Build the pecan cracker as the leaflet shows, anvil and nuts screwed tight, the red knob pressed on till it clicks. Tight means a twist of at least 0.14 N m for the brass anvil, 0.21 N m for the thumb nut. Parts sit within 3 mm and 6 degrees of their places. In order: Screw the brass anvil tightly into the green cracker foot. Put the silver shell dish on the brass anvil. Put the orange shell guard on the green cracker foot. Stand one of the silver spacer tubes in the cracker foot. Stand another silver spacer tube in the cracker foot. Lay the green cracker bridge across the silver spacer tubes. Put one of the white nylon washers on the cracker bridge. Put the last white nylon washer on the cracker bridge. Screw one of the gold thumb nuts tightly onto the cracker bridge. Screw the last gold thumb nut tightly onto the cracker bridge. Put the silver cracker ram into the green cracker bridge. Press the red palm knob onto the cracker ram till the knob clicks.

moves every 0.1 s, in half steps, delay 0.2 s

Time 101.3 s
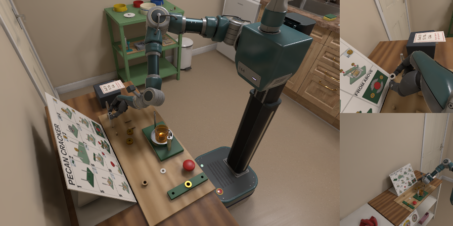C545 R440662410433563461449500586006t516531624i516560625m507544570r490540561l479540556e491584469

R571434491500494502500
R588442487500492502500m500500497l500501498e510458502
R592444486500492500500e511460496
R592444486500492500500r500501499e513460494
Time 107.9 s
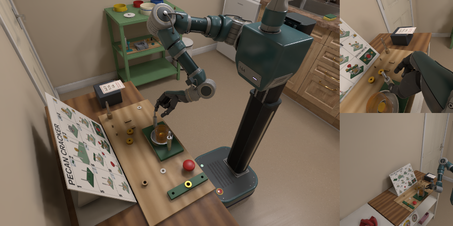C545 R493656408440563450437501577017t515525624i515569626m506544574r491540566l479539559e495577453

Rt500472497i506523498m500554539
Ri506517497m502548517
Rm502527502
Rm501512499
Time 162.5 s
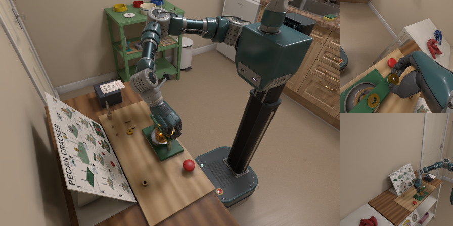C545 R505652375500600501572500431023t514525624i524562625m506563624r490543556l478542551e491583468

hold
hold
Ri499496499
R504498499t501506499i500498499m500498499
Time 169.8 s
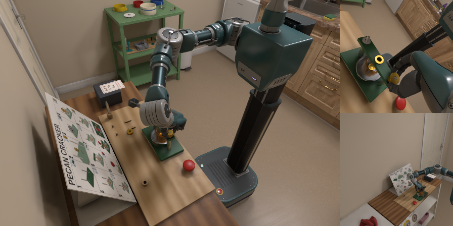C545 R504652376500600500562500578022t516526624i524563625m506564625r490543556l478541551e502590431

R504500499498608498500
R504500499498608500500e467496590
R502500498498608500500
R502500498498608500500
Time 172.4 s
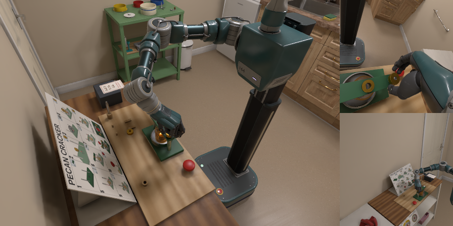C545 R504652376500600499600500493035t515522624i524572625m506572626r490541563l479539556e493590452

R504500501502388502500l501500502
R502500500502388502500e533496439
R502500498501388504500l500500502
R502500498501388504500l500500501
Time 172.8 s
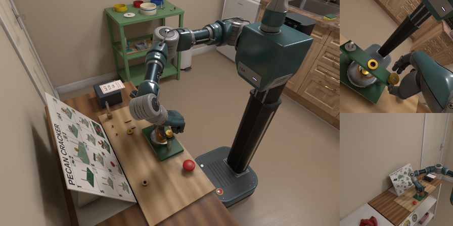C545 R504652376501600499574500567035t515522624i524572625m506572626r490540565l478539558e500591435

R502498498501386504500e511482486
R502498500501386504500e500488502
R502498500499388504500
R500498498500388502500
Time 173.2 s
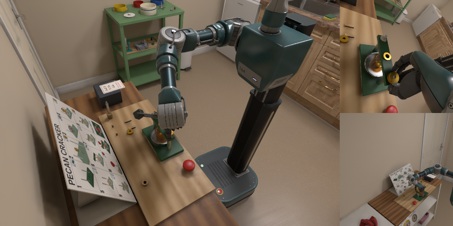C545 R504652375501600500502500600035t515522624i524572625m506572626r490540566l479539560e504588428

R500498498500388502500
R502498500502388502500
R504498501500388502500
R504498501500388502500
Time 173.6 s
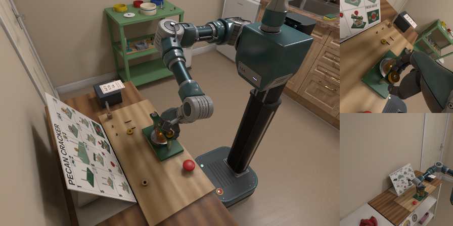C545 R504652375500600500422500563035t515522624i524572625m506572626r490540566l479539560e501580436

R502498500500390500500
R502498500500390500500
R502498500500388502500
R502500500500388502500
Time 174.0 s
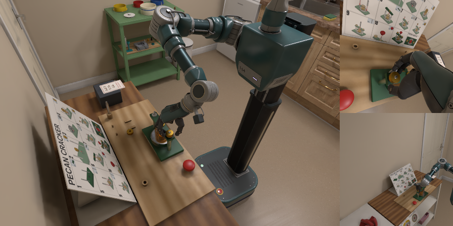C545 R504652375500600500400500497035t515522624i524572625m506572626r490540566l479539560e497576447

R502500500500390500500
R500500500500400500500e494496578
R500498500498412500500
R500498498498424500500
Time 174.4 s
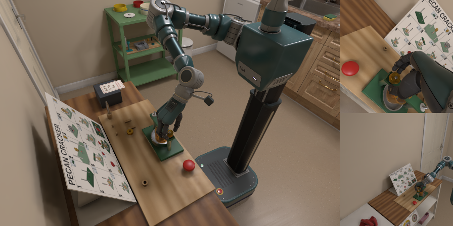C545 R505652376500600501433501426035t515522624i524572625m506572626r490540566l479539560e493575467

R500500498498442500500
R498500498500462500500
R500500498500482498500
hold
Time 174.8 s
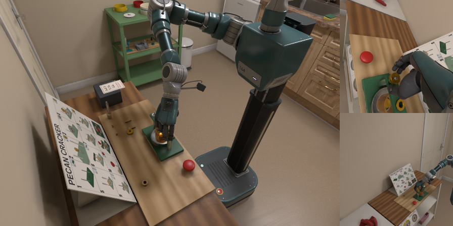C545 R505652376500600500482500402035t515522624i524572625m506572626r490540566l479539560e493573475

hold
R502500500500500500500i500499500m500499500
Rt500505500i500495500m500494500
hold
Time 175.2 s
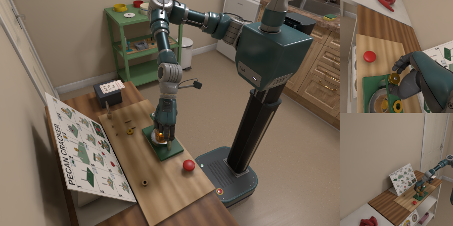C545 R505652375500600500490500400035t515522624i524572625m506572626r490540566l479539560e493573475

Rt500505500i500495500m500494500
R502500498500502500500t500504500i500495500m500494500
Rt500499500i500495500m500499499
R504500499i500494500
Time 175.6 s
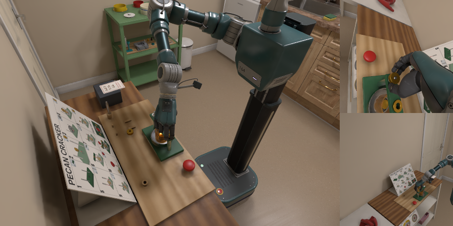C545 R504652376501600500491500400026t515526624i524567625m506567626r490540566l479539560e493573475

R504500499500502502500t500505499i500498499m500496498
R504500501500506500500t501511498i499498499m500494499r500500498l500501498
R504500501502530500500r500500497l501500497e493524503
R504500501500556500500i499497499l501500497e491540496
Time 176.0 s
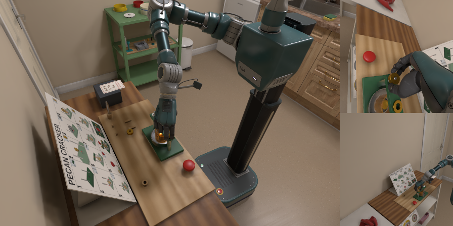C545 R504652375500600500489500401025t515525624i524563626m506566625r490540566l479539560e493573475

R504500499500576500500i500496499m500494498r500500497l501501498
R504500499500590500500t502509497i499495498m500493497r500500497l501500498
R504500499500602500500t502510497i499494498m500492497l500500498
R504500499500608500500t502511497r500500497l500500498
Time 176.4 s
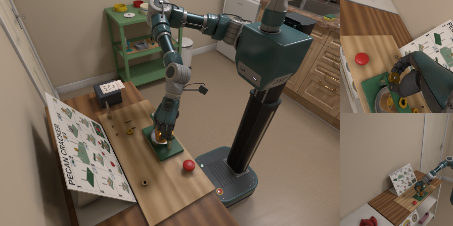C545 R504652376501600500457500410023t515528624i524565626m506566626r490540563l479539556e492578473

R504500499500608500500l500500498
R504500499500608500500r500501497l500501498
R504500499500608498500l500501498e525512405
R506500499502608498500
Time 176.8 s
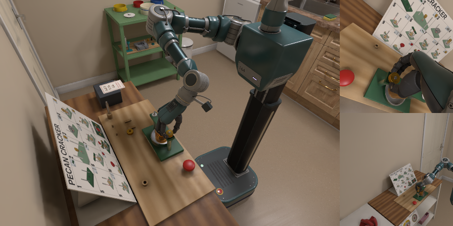C545 R504652375500600499404500472023t515528624i524565625m506565626r490540559l479540553e494580452

R506500499502608498500r499501499l500501499e533500417
R506500499502608498500e541476422
R506500499502608498500
R506500499500610498500r500501499l500501499e513554460
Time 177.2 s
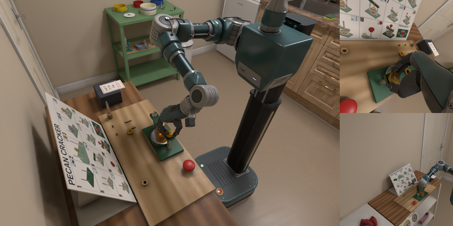C545 R504653375500600499408501539023t515528624i524565625m506565626r490541557l478541552e498582440

R506500501500610498500
R506502501500608498500e511536475
R506500501500608498500e509514483
R506500501498608498500
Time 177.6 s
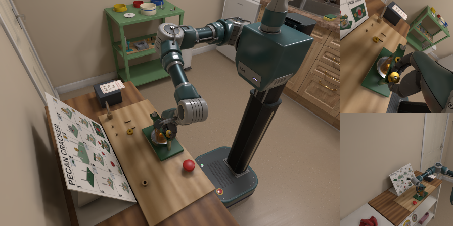C545 R504652375500600500462500592023t516527624i524565625m506565626r490542556l478542551e503587430

R504500501498608498500
R504500501500606498500t498511497m500494498r500501500e489508518
R504500501500606498500
R504500501498608500500
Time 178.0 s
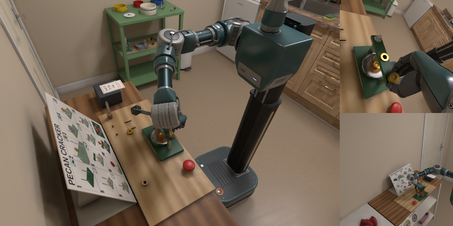C545 R504652375500600500538500593023t517527624i524565625m506564625r490542556l478542551e503591429

R504500501498608500500t499510498i499496499m499496499e465506567
R504500501498608500500t500512497i499496499m499495498
R504500499500608500500t501513497
R502498498498608498500t501511498m500496499
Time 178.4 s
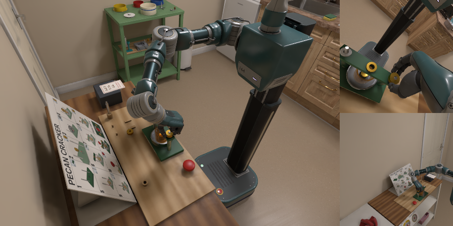C545 R504652376500600500595500531023t515526624i524564625m506564625r490543556l478542551e495591444

R502498498498606500500t501512497m500495498
R502498500498606500500t501513497e487470593
R502498498498606500500m500494498
R502498498498604500500t502512497i499495499
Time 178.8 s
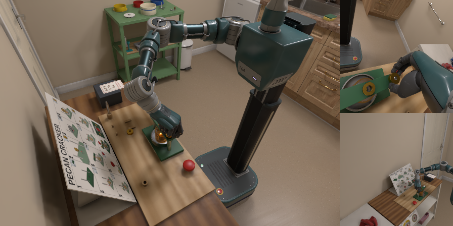C545 R504652376500600500593500465023t514527624i524564625m506565626r490543556l478542551e491589459

R502498498498596500500
R502496498498562500500
hold
R502498498500504502500
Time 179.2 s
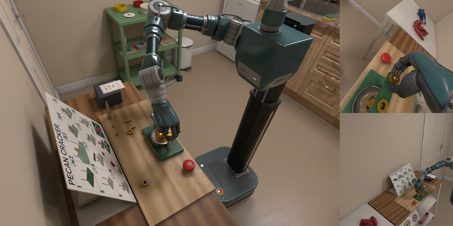C545 R504653376501600500545500411023t514527624i524564625m506565626r490543556l478542551e492577473

hold
Rt502510498i500496499m500494498
Rt501507499i500497499m500496499
Rt501503500i500499500m500498500
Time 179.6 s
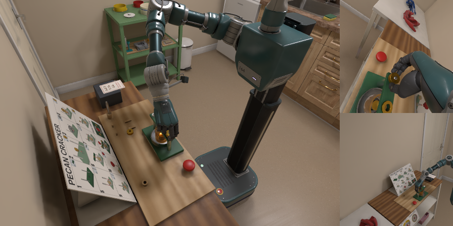C545 R504653376500600500535500406023t514527624i524564625m506565626r490543556l478542551e493573473

Rt500500499i499500500m500501500
R502498498500490500500t500499500i499501500
R502500498500476500500t500499500i500502500m500502500
R502502500502448500500t500498500i500503500m500503500
R502502500502422502500t500496500i500506500m500506500r500500501l500499501
